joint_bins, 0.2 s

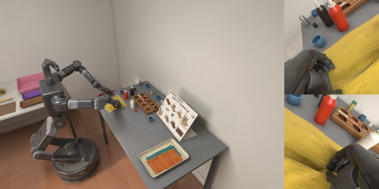R joints 96 33 -120 98 42 -48 93, 555 -117 13, 3 9 -99, 100 3 4, 2, tips 16 44 121, 21 59 123, 4 61 123, -13 60 121, -27 63 109. L joints 100 30 -123 101 44 -48 96, 543 99 29, 3 -10 -99, -100 4 -3, 49, tips 15 -14 125, 21 -78 126, 4 -79 125, -13 -78 122, -28 -80 110. Torso joints 268. Base. Camera 59 -1609 1281, 39 71 -58, 87 -49 -2

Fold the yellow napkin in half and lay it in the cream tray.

128 127 128 127 129 128 127 0 128 128 128 128 128 128 128 127 128 128 127 128 128 127 128 130 129 129 130 130 127 127 128 128 128 128 128 128 128 128 128 128 128 128 128 128 128 128 128 128 128 128
